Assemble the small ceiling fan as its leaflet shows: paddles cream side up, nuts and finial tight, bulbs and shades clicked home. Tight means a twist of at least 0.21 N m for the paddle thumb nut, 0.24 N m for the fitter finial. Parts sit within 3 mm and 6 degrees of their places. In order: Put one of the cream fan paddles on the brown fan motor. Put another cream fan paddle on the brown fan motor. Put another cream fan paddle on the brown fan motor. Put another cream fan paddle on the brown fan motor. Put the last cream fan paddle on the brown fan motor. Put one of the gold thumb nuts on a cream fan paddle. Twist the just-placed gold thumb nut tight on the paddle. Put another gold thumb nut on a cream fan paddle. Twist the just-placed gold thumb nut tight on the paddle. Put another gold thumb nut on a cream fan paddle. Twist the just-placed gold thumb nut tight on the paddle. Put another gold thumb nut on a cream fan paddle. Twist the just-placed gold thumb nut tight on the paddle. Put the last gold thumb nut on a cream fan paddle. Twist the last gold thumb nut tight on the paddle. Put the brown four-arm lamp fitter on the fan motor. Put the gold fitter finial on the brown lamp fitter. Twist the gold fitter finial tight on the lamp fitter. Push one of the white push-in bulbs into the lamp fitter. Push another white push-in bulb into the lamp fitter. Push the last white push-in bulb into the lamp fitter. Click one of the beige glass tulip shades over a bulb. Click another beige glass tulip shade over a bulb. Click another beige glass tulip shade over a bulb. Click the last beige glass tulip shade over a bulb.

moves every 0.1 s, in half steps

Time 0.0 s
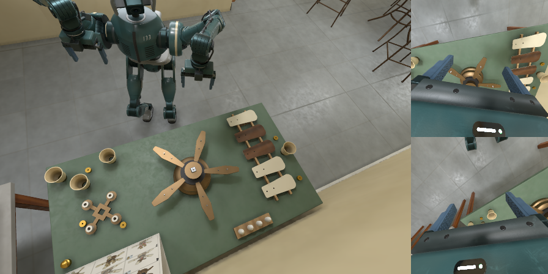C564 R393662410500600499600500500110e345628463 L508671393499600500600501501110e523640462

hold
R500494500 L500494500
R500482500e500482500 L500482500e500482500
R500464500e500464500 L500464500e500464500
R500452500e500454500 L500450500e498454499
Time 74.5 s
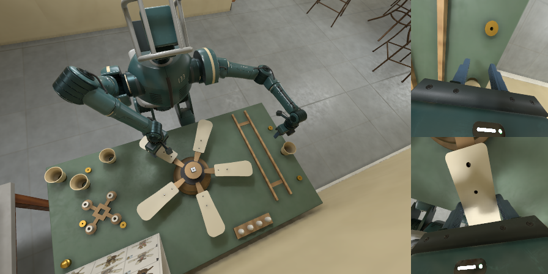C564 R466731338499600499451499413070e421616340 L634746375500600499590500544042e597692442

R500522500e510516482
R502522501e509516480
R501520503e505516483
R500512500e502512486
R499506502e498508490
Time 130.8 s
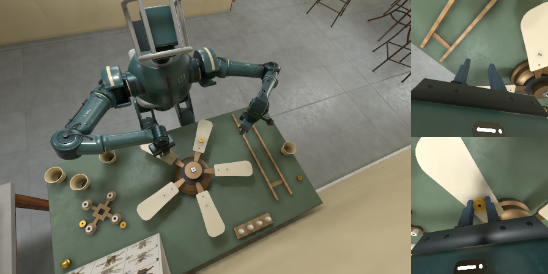C564 R472732334500600499581501559025e402659313 L569712363500600500445500417040e599675430

R500500500500540500500e506494502
R500500500500588500500
R500500500500614500500e503488503
R500500500500620500500
R500500500500622500500
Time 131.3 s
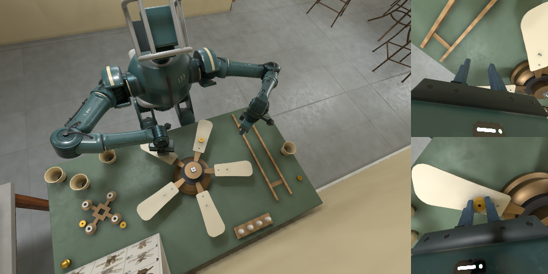C564 R472732334500600499599500489025e403657314 L569712363500600500445500417040e599675430

R500500500500622500500e506490502
R500500500500622500500
R500500500500622500500e503486503
R500500500500622500500
R500500500500622500500
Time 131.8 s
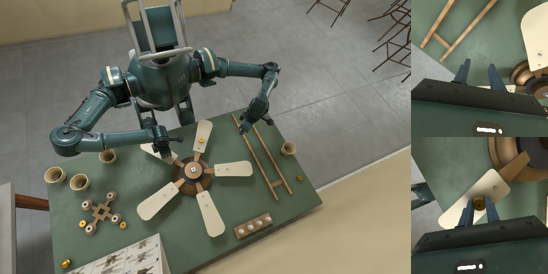C564 R472732334500600499535499406025e404654315 L569712363500600500445500417040e599675430

R500500500500624500500e503486503
R500500500500622500500
R500500500500622500500
R500500500500622500500e507486505
R500500500500622500500
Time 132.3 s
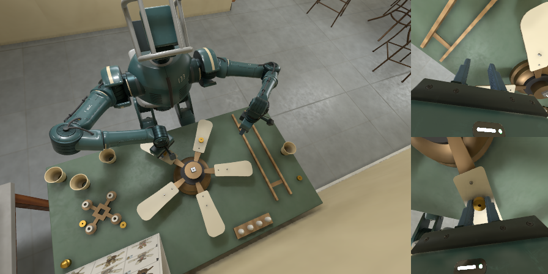C564 R472732334500600499432499427025e404651315 L569712363500600500445500417040e599675430

R500502500500622500500
R500502500500622500500e507486505
R500502500500620500500
R500502500500598500500
R500502500500568500500
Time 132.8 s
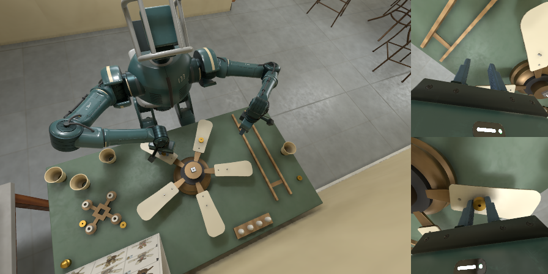C564 R472732334500600499402500522025e405648317 L569712363500600500445500417040e599675430

R500500500500538500500
hold
hold
R500500500500504500515
hold
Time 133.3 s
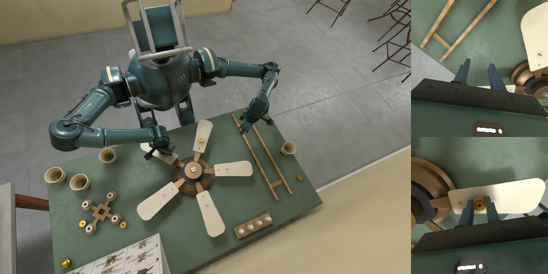C564 R472732334500600499407500537029e406647317 L569712363500600500445500417040e599675430

hold
hold
hold
hold
R500496500
R500492500
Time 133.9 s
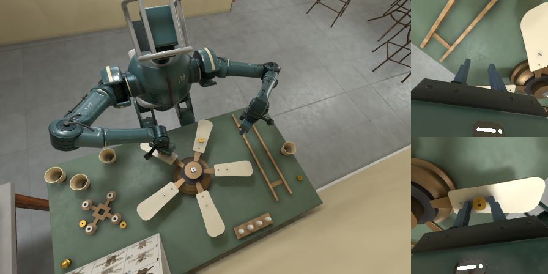C564 R472732334500600499408500538040e406647317 L569712363500600500445500417040e599675430

R500484500e497486507
R498478499500498500500
R489476491500492500500
R475480477500484500500
R454492455500472500500
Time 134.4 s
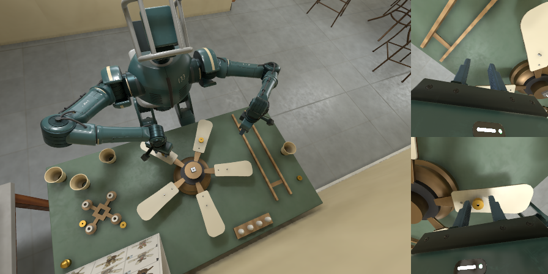C564 R468727331500600499405501530040e401645319 L569712363500600500445500417040e599675430

R434506435500460500500
R415516419500450500500
R404522408500442500494e401542528
R401524404500438500500
R402524402499438502500e417558532
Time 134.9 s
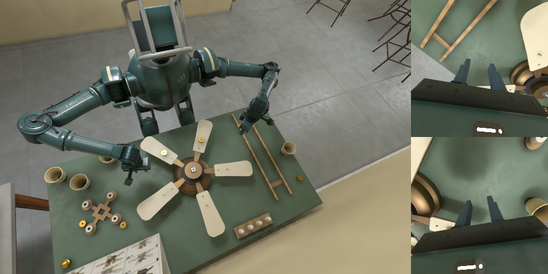C564 R445731309501600500402501482034e376655325 L569712363500600500445500417040e599675430

R400524403499438502500e432556532
R399524401497438501500e447538532
R400524402498438499500
R400524402498438499500
R400524402499438502500
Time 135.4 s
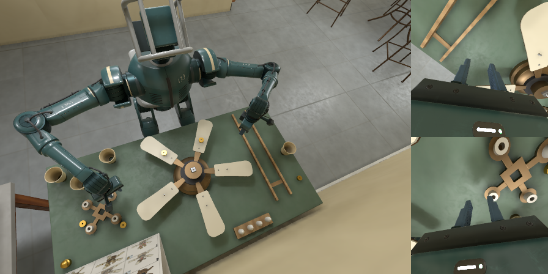C564 R418738284500600500426500433034e363666332 L569712363500600500445500417040e599675430

R400522402497438501500
R402522402497438501500
R404524403498438499500e522504479
R414522410498444499500e532506470
R427516421497452501500
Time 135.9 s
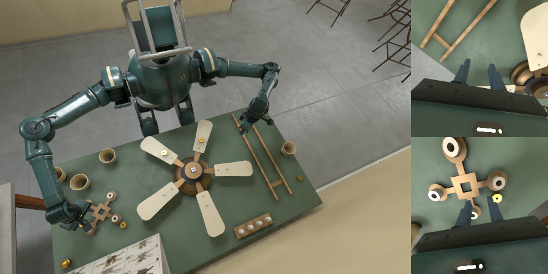C564 R392744260500600501470501405034e366669329 L569712363500600500445500417040e599675430

R448512443497464501500
R470506463497478501500
R487502479497490501500
hold
hold
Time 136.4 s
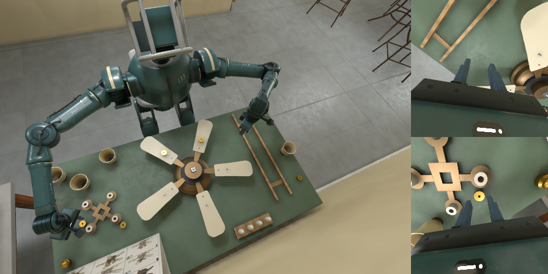C564 R386745254500600500483500401034e371672325 L569712363500600500445500417040e599675430

hold
hold
hold
R500510500500498500500
R500522500
R500540500
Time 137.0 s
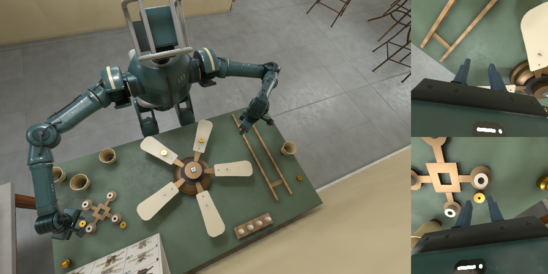C564 R386748254500600500484500401034e371673325 L569712363500600500445500417040e599675430

R500548500
R499544502
R497530501
R498514499
hold
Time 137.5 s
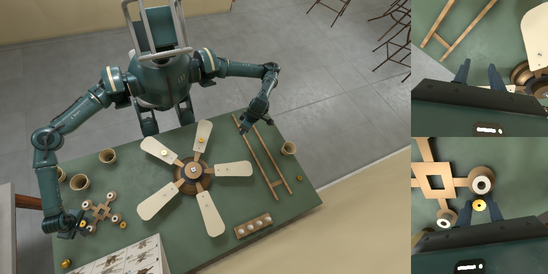C564 R386756254499600500484500401034e372676323 L569712363500600500445500417040e599675430

hold
R500500500500500500466
hold
hold
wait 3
R502496501
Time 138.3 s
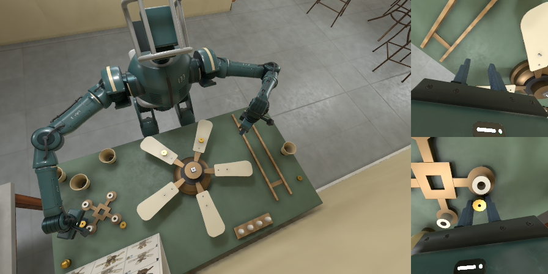C564 R386756254499600500484500401027e373676323 L569712363500600500445500417040e599675430

R502492501
R500486500
R500478500500498500500
R507464503500490500500
R517452507500476500500
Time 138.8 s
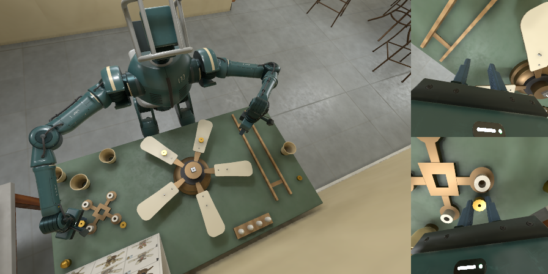C564 R387751254500600500487499401027e371674324 L569712363500600500445500417040e599675430

R540440513500454500500
R563434520502434501500e498468504
R587438530502418501500e504466502
R606448538502408501500
R620462544503402499500
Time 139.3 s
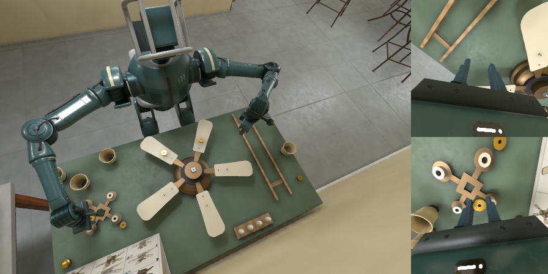C564 R405736260499600500547500412027e371667325 L569712363500600500445500417040e599675430

R628472545501402498500
R630476546501402498500
R630476546500404500500e556478471
R632476547502402501500
R630474546501402498500
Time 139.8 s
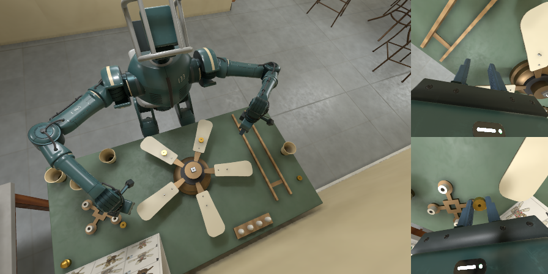C564 R439729272499600499598501482027e383662319 L569712363500600500445500417040e599675430

R628476545501402498500
R627476545501404498500 L500500500
R616476540500412500500e581482482
R600476536500424500500
R572482526500446500500
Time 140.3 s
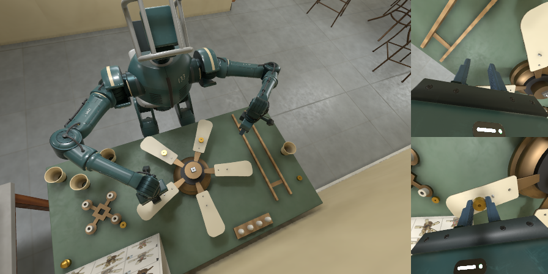C564 R470723283499600499580501560027e403659313 L569712363500600500445500417040e599675430

R544488514501466498500
R519494506501484498500
R506498502
R500500500500500500500
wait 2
R500506500
